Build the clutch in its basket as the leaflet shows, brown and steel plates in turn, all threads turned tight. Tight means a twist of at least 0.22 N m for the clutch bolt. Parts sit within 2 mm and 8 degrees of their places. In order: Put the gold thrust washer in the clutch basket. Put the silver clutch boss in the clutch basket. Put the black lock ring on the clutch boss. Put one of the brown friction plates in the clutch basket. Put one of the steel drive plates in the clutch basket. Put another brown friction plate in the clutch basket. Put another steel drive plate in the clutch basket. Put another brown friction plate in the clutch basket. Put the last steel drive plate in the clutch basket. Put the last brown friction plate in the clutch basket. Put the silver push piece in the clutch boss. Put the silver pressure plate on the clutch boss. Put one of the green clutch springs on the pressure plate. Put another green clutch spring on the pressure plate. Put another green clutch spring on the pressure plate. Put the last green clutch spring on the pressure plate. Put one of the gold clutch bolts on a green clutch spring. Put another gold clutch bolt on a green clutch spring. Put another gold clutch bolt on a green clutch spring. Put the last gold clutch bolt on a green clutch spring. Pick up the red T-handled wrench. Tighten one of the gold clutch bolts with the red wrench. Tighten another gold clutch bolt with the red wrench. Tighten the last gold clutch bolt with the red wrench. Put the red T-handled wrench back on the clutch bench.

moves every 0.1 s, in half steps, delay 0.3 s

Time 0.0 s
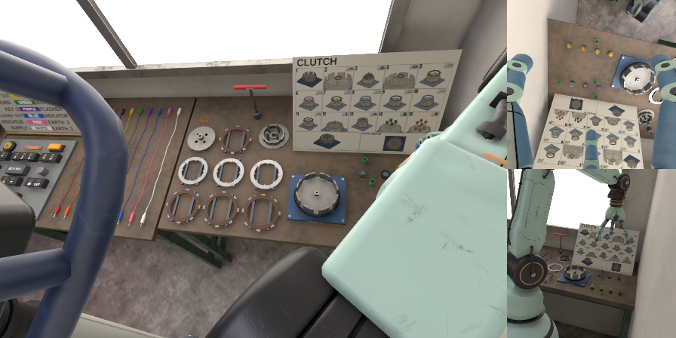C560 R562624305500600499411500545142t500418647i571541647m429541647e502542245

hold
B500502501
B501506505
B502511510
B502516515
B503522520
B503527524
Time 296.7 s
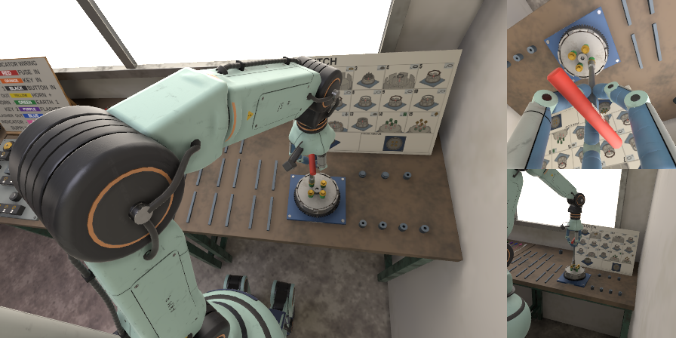C560 R511650337500600499457501590005t500491646i509506646m490506646e461546278

R500500500500616500500
R501500502500616500500
R499500503500616500500
R501500502500614500500
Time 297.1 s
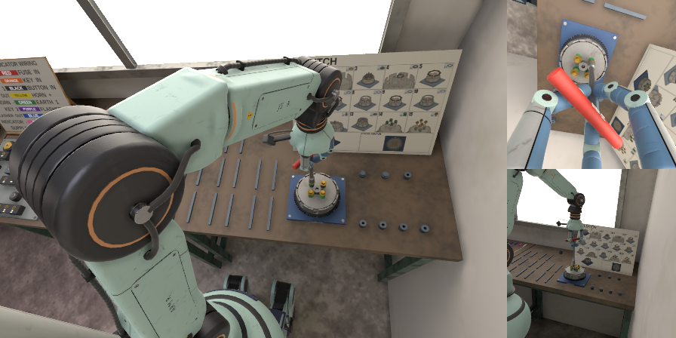C560 R510650337499600500550501586005t500491646i509506646m491506646e461546278

R501500502500614500500
R503500501500616500500
R500500500500616500500
R500500500500616500500
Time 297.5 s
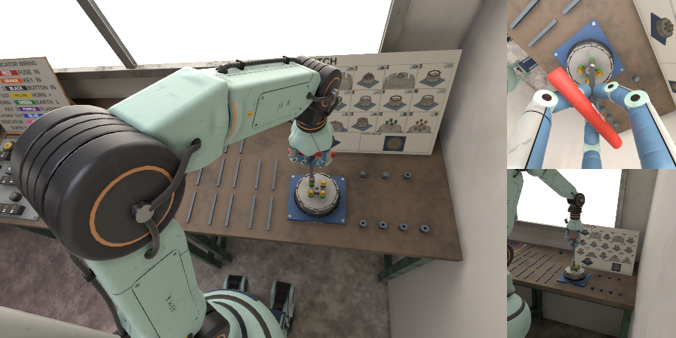C560 R510650337500600499598500518005t500491646i509506646m491506646e461546278

R502500499500616500500
R503500501500616500500
R502500499502614499500
R502500499502616499500
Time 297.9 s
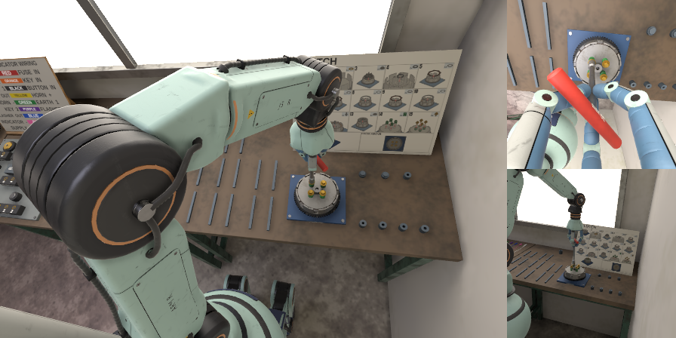C560 R511650337500600499577500436005t500491646i509506646m491506646e462546279

R502500499500610500500
R500500500500592500500
R500498500500566500500
R499488498500536500500
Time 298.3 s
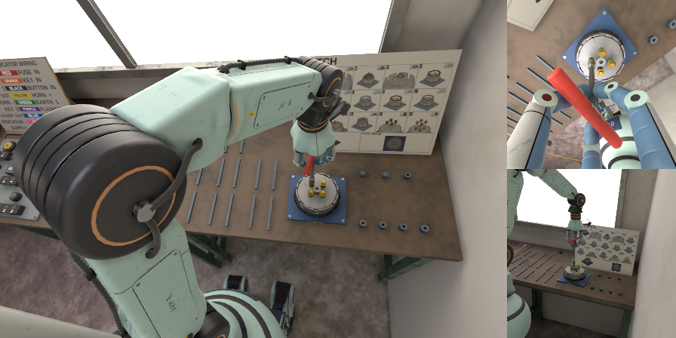C560 R511650337500600500502500400005t500491646i509506646m491506646e462546279

R500478500500508500500
R500482500500484500500
R500494500500464500500
R498502501500432500500
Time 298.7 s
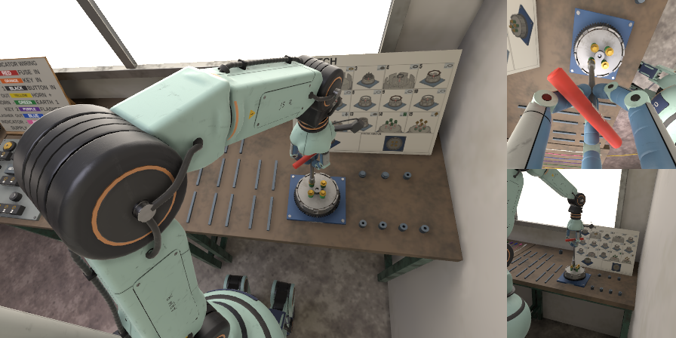C560 R511649337500600499452499412005t500491646i509506646m491506646e461546278

R498502501500404500500
R498500501500392500500
R498498501500390500500
R498498501500388500500t500509496i487493493m514493492
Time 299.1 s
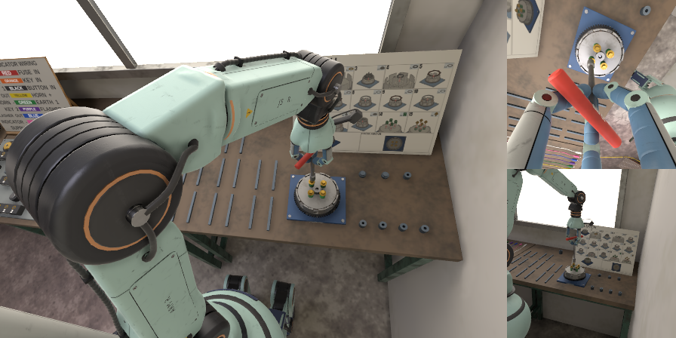C560 R511647337500600499479500402005t500491646i509506646m490506646e461545278

R498500501500388500500
R500500500500390500500
R500498500500388500500
R499498498500388500500
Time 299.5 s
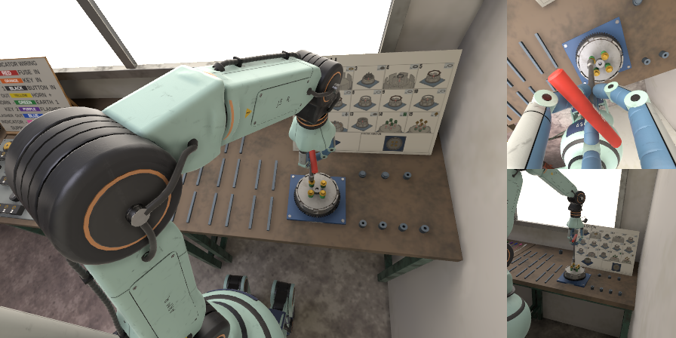C560 R511647338500600500557500418005t500491646i509506646m490506646e461545278

R497500499500388500500
R497500499500388500500i486493491
R499498498500390500500
R501498497500390500500
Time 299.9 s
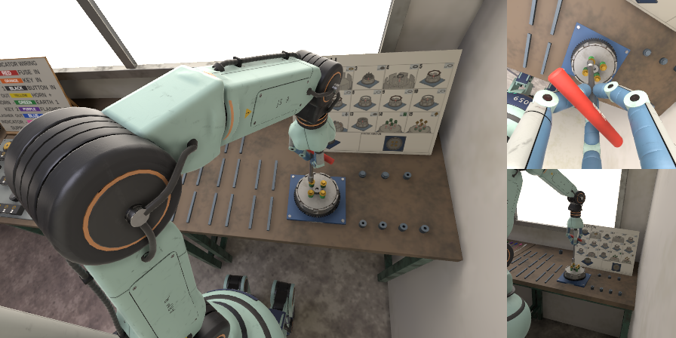C560 R511647338500600500599500487005t500491646i509506646m491506646e461545277

R501500497499390498500
R499500498499388498500
R500498500500388500500
R502498499498390501500
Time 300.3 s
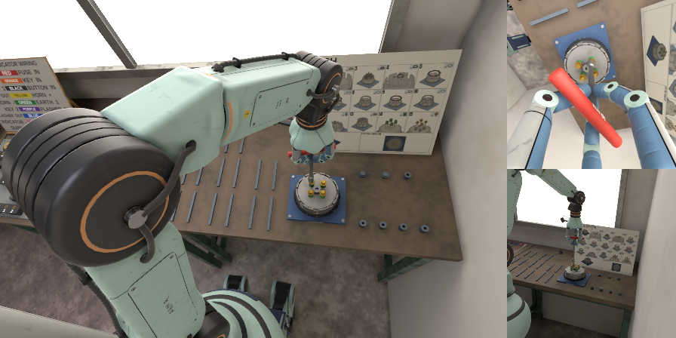C560 R510647337500600500582500557005t500491646i509506646m491506646e461545277

R502500499500390500500
R500500500500388500500
R501498497499388498500
R502498499499388498500
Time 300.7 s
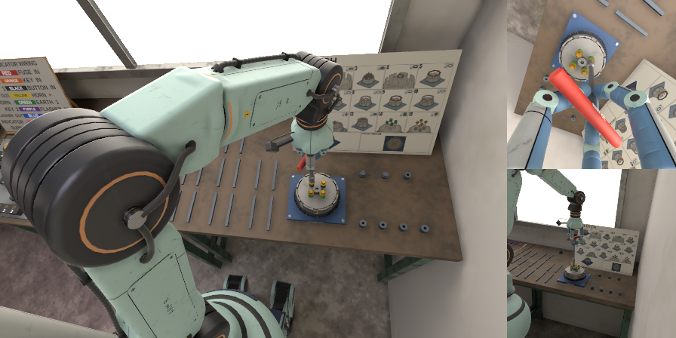C560 R510647337500600500504500600005t500491646i509506646m491506646e461545277

R502500499500390500500
R501500502500388500500
R501498502500392500500
R500498500500412500500
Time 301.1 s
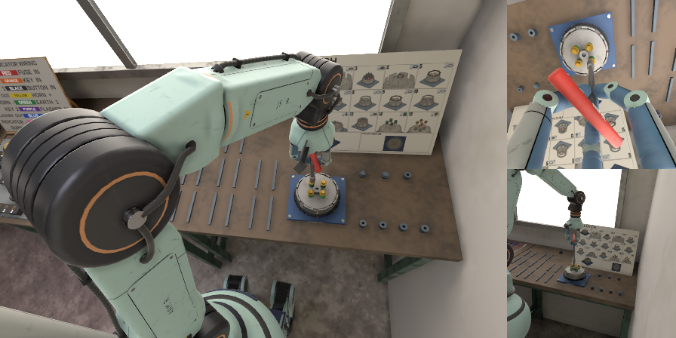C560 R511647337500600499428501569005t500491646i509506646m491506646e461545277

R502500499500436500500
R502500499500464500500
hold
hold
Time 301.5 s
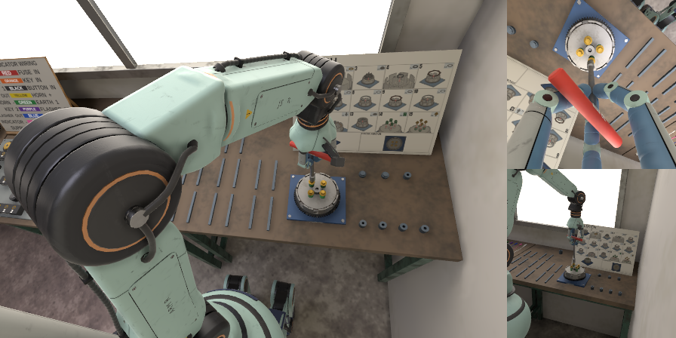C560 R511647337500600500400500501005t500491646i509506646m491506646e461545277

R497502499
R495504498500500500500
R496508500
R498512501500502500500
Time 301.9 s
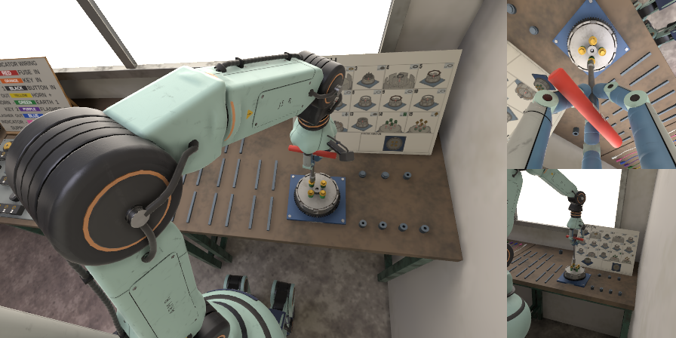C560 R511647337500600500401500485005t500491646i509506646m491506646e461545277

R500510500500514500500
R500506500500532500500
R500502500500564500500
R500500500500594500500
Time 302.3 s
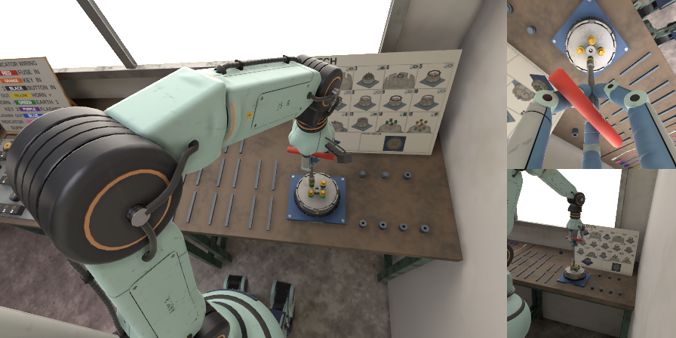C560 R510649337500600499401500485005t500491646i509506646m491506646e461546278

R501500502500608500500
R501500502500612500500
R500500500500612500500
R500500500500612500500
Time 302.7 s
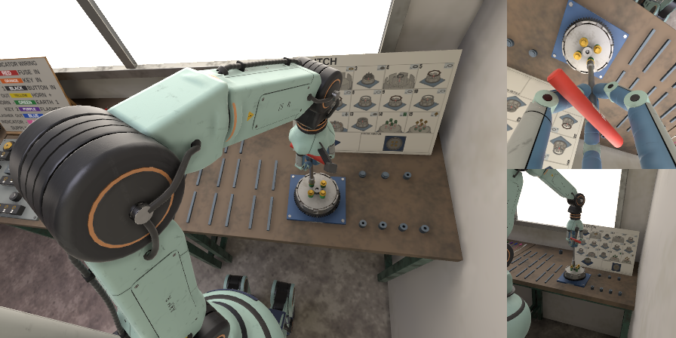C560 R510650337500600499405500530005t500491646i509505646m491506646e461546278

R500500500500612500500
R500500500500612500500
R500500500500612500500
R500500500500612500500
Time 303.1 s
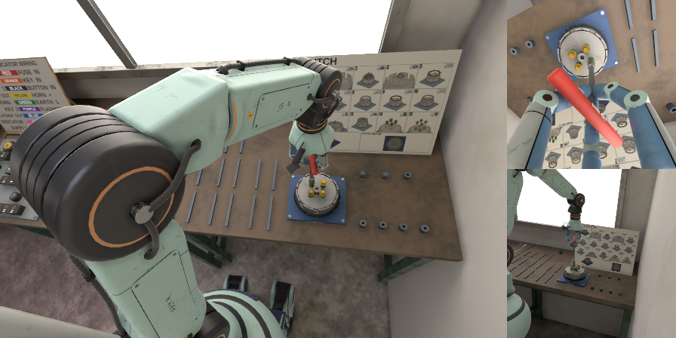C560 R510650337500600499459500591005t500491646i509506646m491506646e461546278

R500500500500614500500
R498500501500610500500
R499500503500612500500
R501500502500612500500
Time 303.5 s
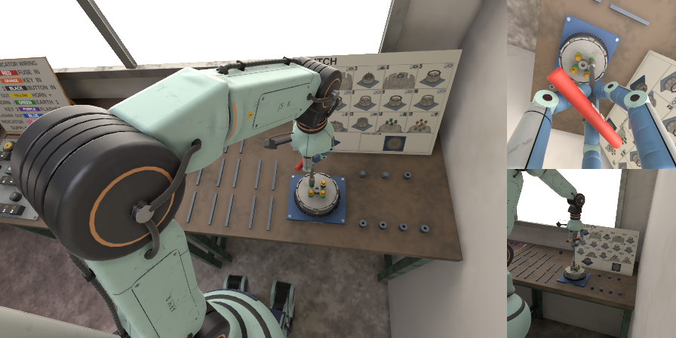C560 R510650337500600499541501591005t500491646i509506646m491506646e461546278

R502500499500612500500
R500500500502612499500
R500500500502612499500
R500500500501610502500
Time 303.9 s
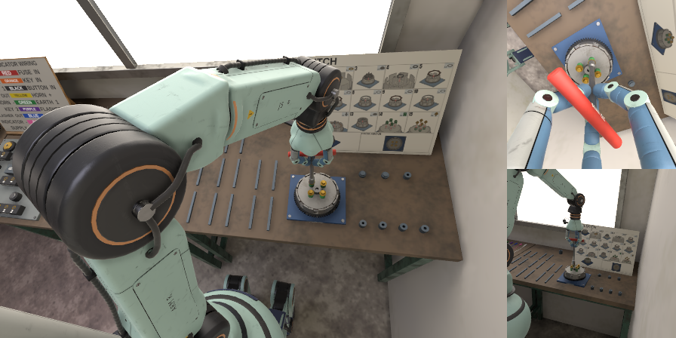C560 R510650337500600499595500531005t500491646i509506646m491506646e461546279

R500500500501610502500
R500500500500612500500
R500500500500612500500
R500500500500612500500
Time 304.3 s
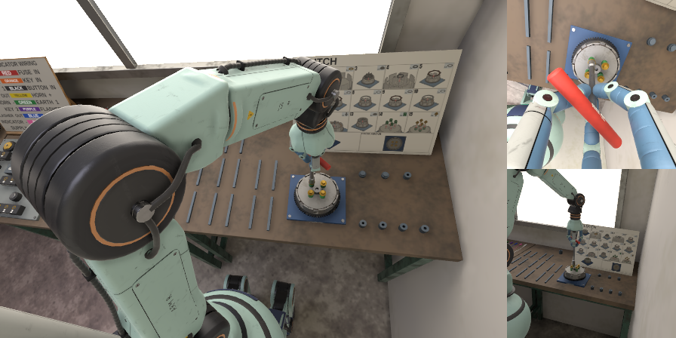C560 R510650337500600500591500460005t500491646i509506646m491506646e461546279

R502500499500612500500
R502500499500608500500
R500500500500590500500
R500498500500566500500
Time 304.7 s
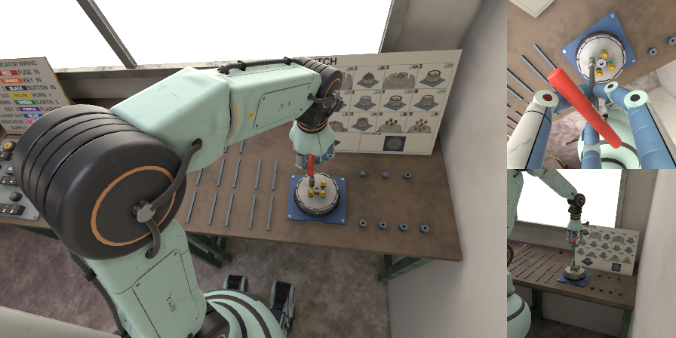C560 R511650337500600500521500402005t500491646i509506646m491506646e462546279

R500488500500534500500
R500478500500508500500
R500482500500486500500
R500494500500464500500
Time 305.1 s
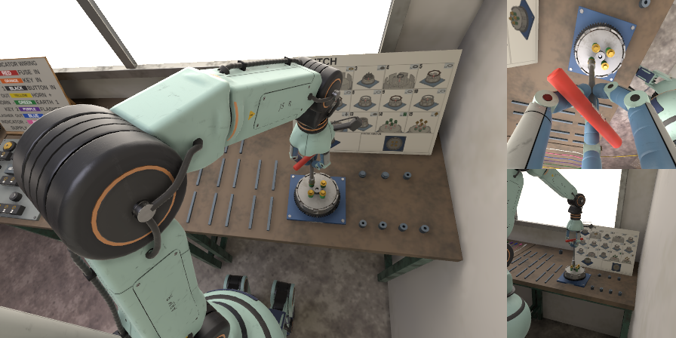C560 R511650337500600499456500410005t500491646i509506646m491506646e462546279

R500502500500432500500
R498500501500404500500
R498500501500392500500
R498498501500388500500
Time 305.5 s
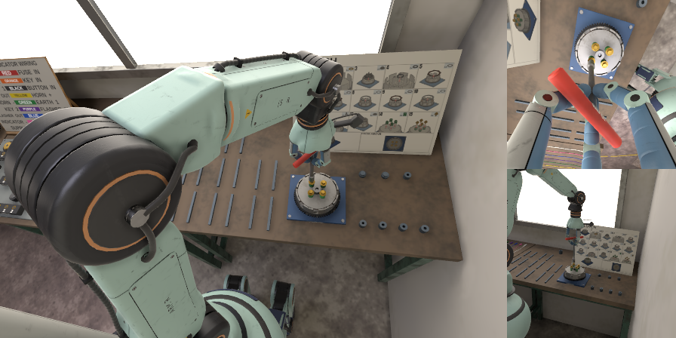C560 R511647337500600500464500407005t500491646i509506646m491506646e461545278

R500500500500388500500
R500500500500390500500
R499500498500388500500
R499498498500388500500
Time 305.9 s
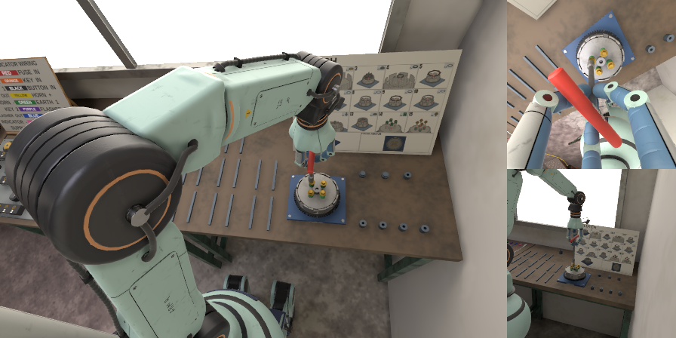C560 R511648337500600500539500408005t500491646i509506646m491506646e461545278

R500498500500390500500
R500498500500390500500
R500500500500388500500
R499500498500390500500
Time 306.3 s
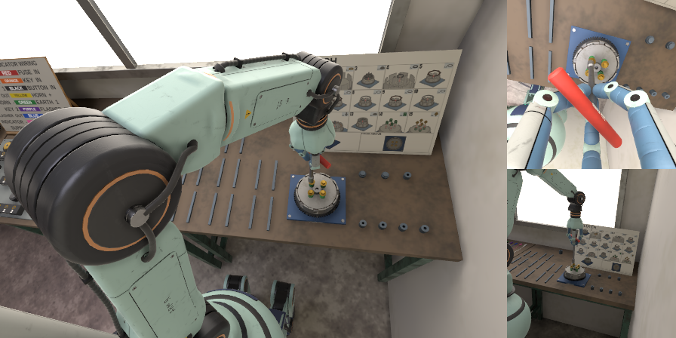C560 R510648337500600500595500467005t500491646i509506646m491506646e461545277

R499500498500388500500
R500498500499388498500
R500498500499390498500t500510494i486494492m513492492
R500498500500388500500
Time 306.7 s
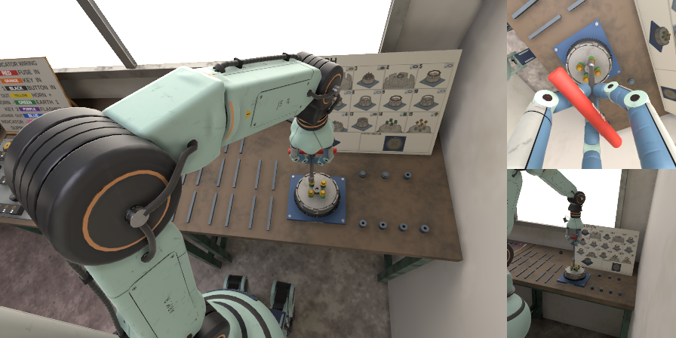C560 R510648337500600500588500547005t500491646i509506646m491506646e461545277

R500500500500388500500
R502500499500388500500
R500500500500388500500
R500498500499388498500
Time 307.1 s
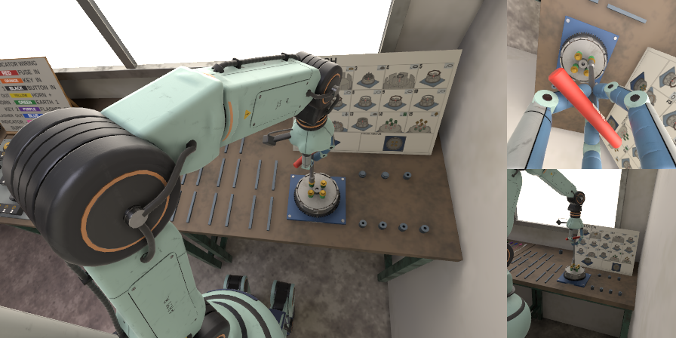C560 R510648337500600500524500597005t500491646i509506646m490506646e461545277

R500498500499390498500
R500498500500390500500
R502500499500390500500
R502500499500392500500
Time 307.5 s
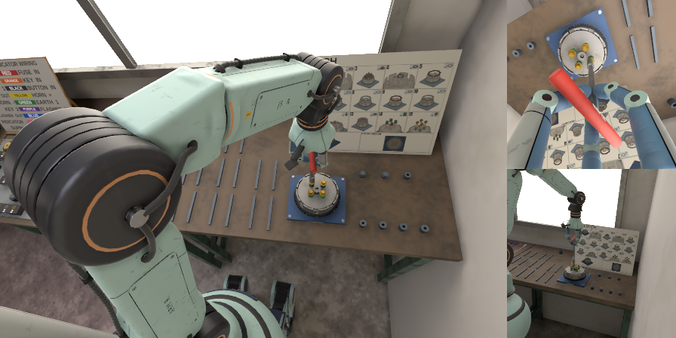C560 R511648337500600500444500583005t500491646i509506646m490506646e461545277

R500500500500410500500
R500498500499436498500
R500498500499466498500
R500498500500488500500
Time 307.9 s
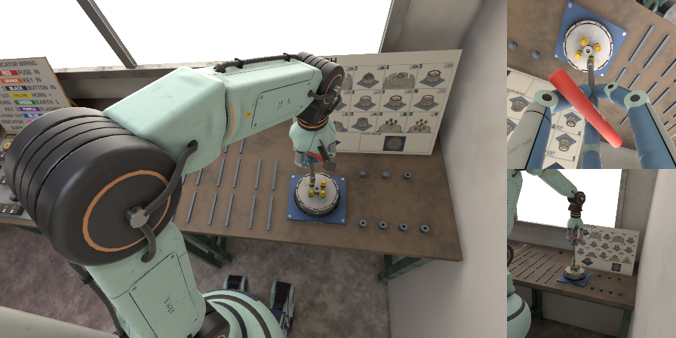C560 R511648337500600500403500525005t500491646i509506646m490506646e461545277

R500500500
hold
hold
R497502499
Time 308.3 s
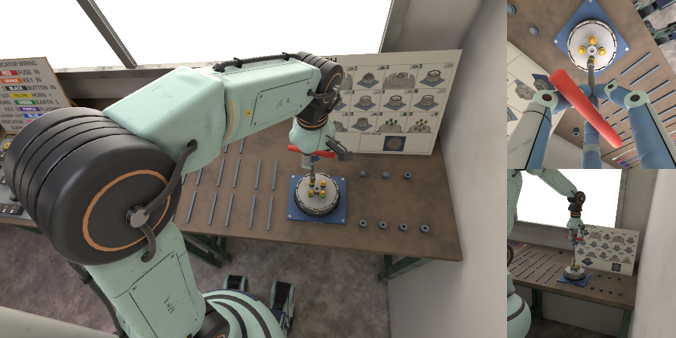C560 R511647337500600499401500485005t500491646i509506646m490506646e461545278

R495504498
Rt500509496i486493492m514493492
hold
R500506500
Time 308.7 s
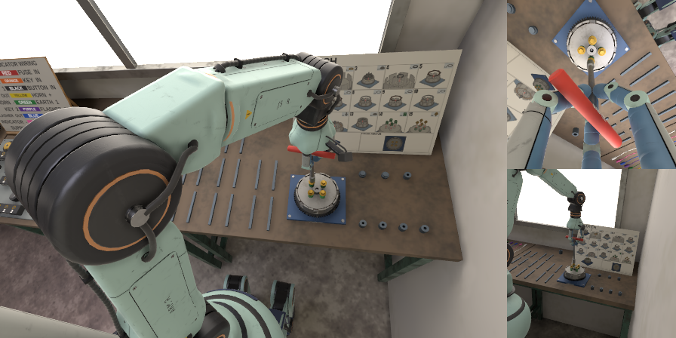C560 R510648337500600499401500485005t500491646i509506646m490506646e461545278

R500512500500502500500
R500510500500514500500
R500506500500532500500
R500502500500564500500
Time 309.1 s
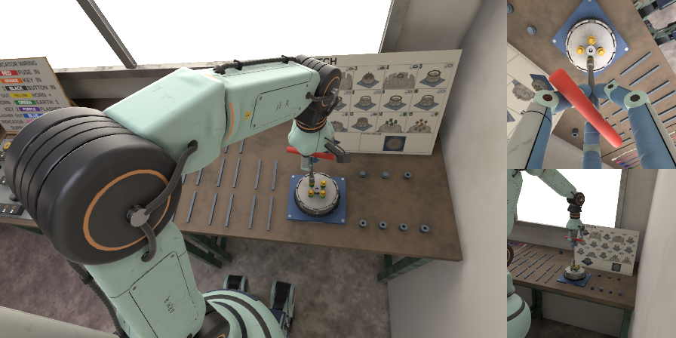C560 R510649337500600499401500485005t500491646i509506646m491506646e461545278

R501500502500594500500
R501500502500610500500
R502500499501612502500
R502500499501612502500
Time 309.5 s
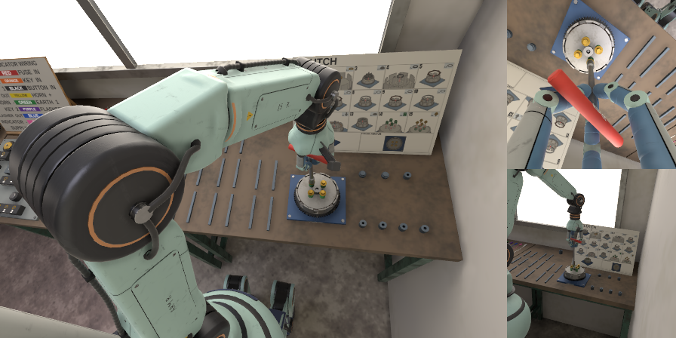C560 R510650337500600499402500520005t500491646i509506646m491506646e461546278

R502500499500612500500
R500500500500612500500
R498500501500612500500
R498500501500612500500
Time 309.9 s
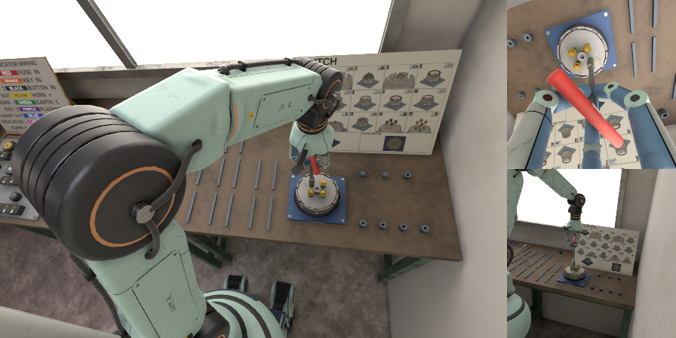C560 R510650337499600500449500586005t500491646i509506646m491506646e461546278

R500500500500612500500
R500500500500612500500
R500500500500612500500
R499500503500612500500
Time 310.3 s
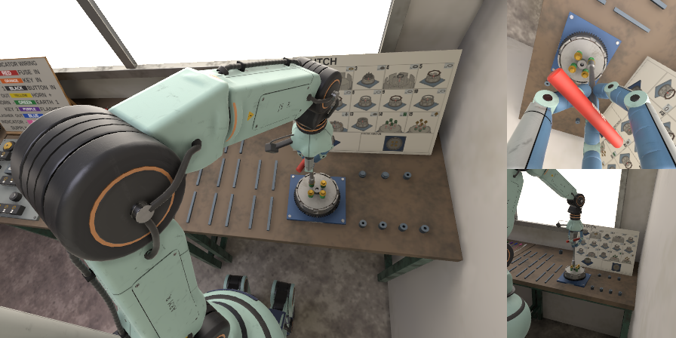C560 R510650337500600500521500598005t500491646i509506646m491506646e461546278

R501500502500612500500
R500500500501612502500
R500500500501612502500
R500500500500612500500
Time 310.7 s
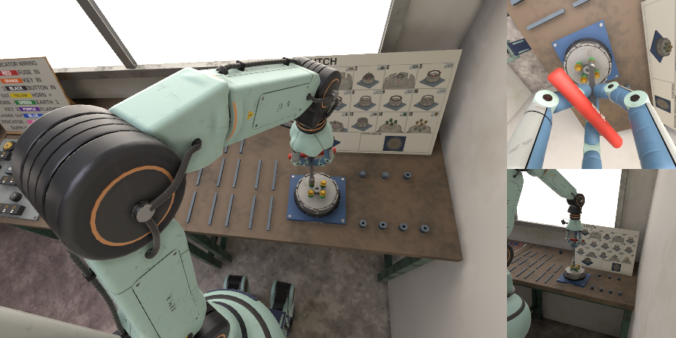C560 R510650337500600499591500541005t500491646i509506646m491506646e461546279

R501500502500612500500
R501500502500612500500
R502500499500612500500
R500500500500612500500
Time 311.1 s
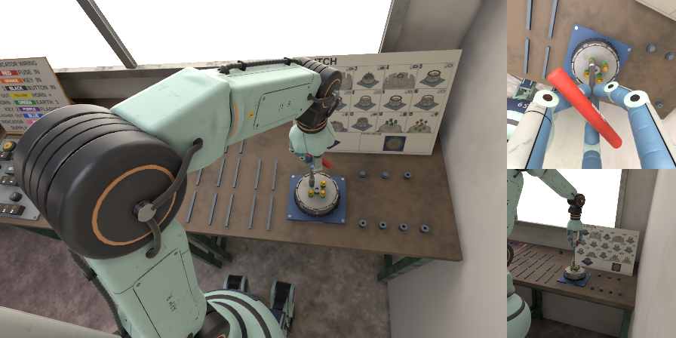C560 R510651337500600500592500460005t500491646i509506646m491506646e462546279

R500500500500612500500
R500500500500612500500
R502500499500610500500
R502500499500588500500
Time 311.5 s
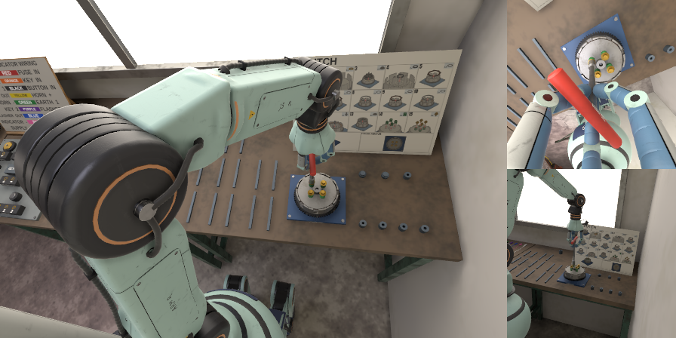C560 R511651337500600499531499405005t500491646i509506646m491506646e462546279

R500498500500564500500
R500488500500534500500
R500480500500508500500
R500482500500484500500
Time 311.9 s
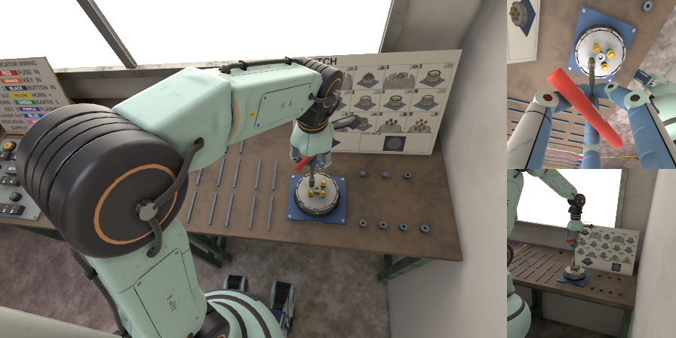C560 R511651337500600499461499408005t500491646i509506646m491506646e462546279

R500494500500464500500
R498500501500432500500
R498500501500404500500
R499500498500392500500
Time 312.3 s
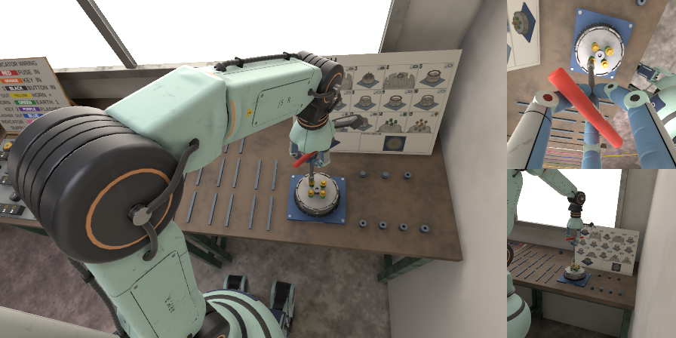C560 R511648337500600499460499408005t500491646i509506646m491506646e461546278

R499500498500390500500
R498500501500390500500
R498500501500388500500
R500500500500388500500
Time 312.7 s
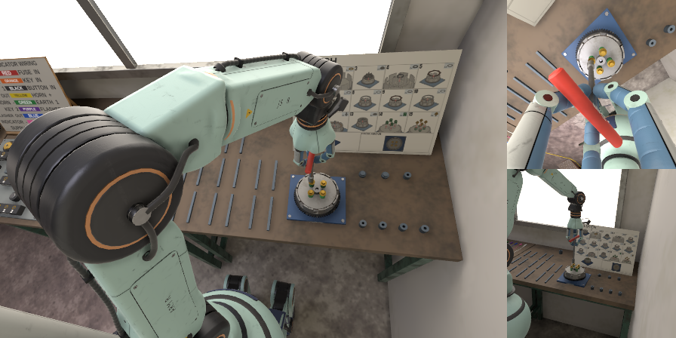C560 R511648337500600499529499404005t500491646i509506646m491506646e461545278

R500498500500388500500
R500498500500388500500
R499498498500388500500
R499500498500388500500
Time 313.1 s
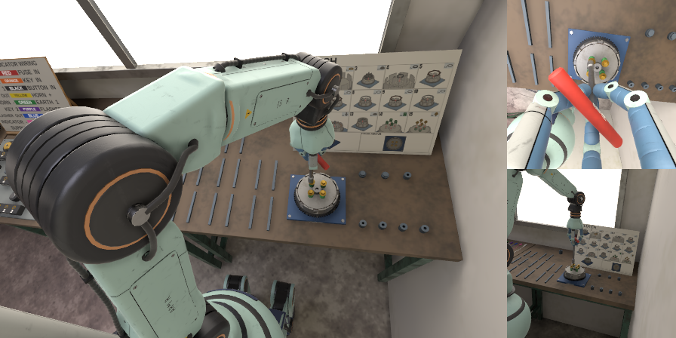C560 R510648337500600500585500448005t500491646i509506646m491506646e461545278

R500500500500390500500
R500498500500390500500
R500498500500388500500
R499500498499388498500
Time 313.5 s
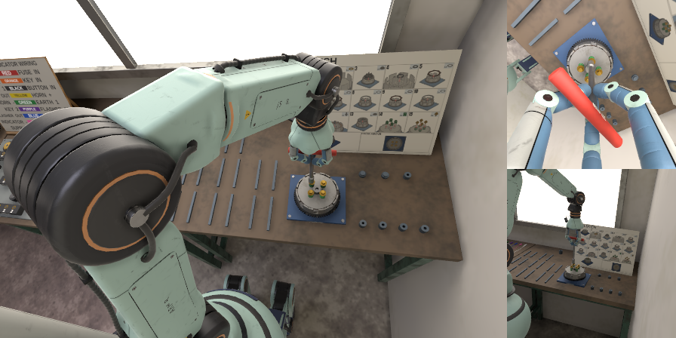C560 R510648337500600500596500529005t500491646i509506646m491506646e461545277

R501500497499388498500
R502498499500388500500
R502498499498390501500
R500500500499388498500
